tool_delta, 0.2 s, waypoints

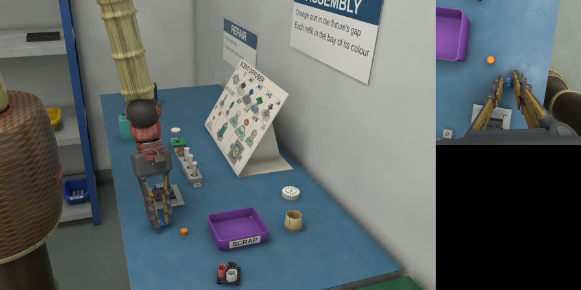R -141 641 857, 13 96 -25, -88 0 -47, 23. Base. Camera 670, 0 45 89, 100 -1 0

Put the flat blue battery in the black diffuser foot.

R502500489500500500496 B500500500
